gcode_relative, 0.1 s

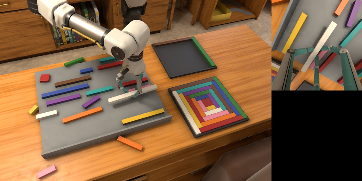R 598 -209 51, 0 0 -100, -100 -9 0, 28, tips 0 -16 201, 19 12 199, -20 11 200. Base. Camera 1135 -415 776, -58 24 -78, 33 94 4

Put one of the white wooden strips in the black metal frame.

G91 G1 X-8.6 Y12.1 Z2.2 A-0.2 B-0.1 C4.0 S13.5
